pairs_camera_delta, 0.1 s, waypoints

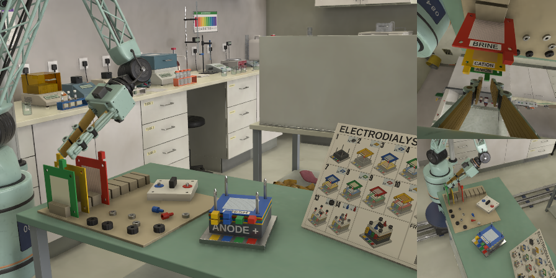R -399 29 1424, -47 72 -51, 81 12 -58, 26. Base. Camera 1397, -3 -97 -23

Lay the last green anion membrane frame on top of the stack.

position x=-5 y=+8 z=-5 rotation rx=+0.3 ry=-0.2 rz=-0.3 | base forward=+0 left=+0 turn_left=+0.0
